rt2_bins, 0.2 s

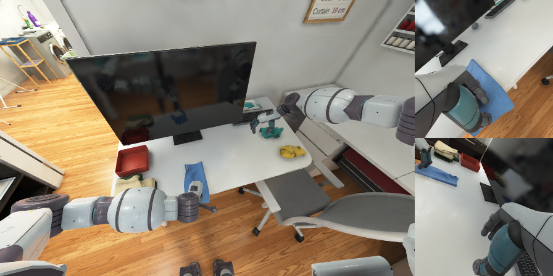R 711 -409 430, -1 0 -100, 32 95 0, 57, tips 21 19 153, 30 96 155, 6 97 155. L 372 21 296, -2 0 -100, -100 9 2, 20, tips 21 -38 153, 30 -78 155, 6 -78 154. Base. Head -5 48. Camera 104 -7 1073, 67 -6 -74, -9 -100 0

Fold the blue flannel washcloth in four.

0 128 128 128 128 128 128 133 128 128 128 128 128 128 128 128 128 128 128 127 128 128 128 213 128 128 128 128 128 127 128 128 128 128 128 128 128 128
